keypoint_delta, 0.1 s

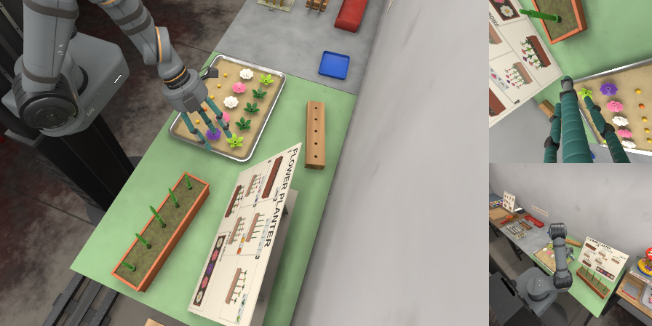R -61 733 488, 42 88 -22, -89 44 7, 63. Base. Camera 871, 3 88 48, 100 -3 0

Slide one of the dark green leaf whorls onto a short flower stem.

R512500502501508538499503520 B500500500
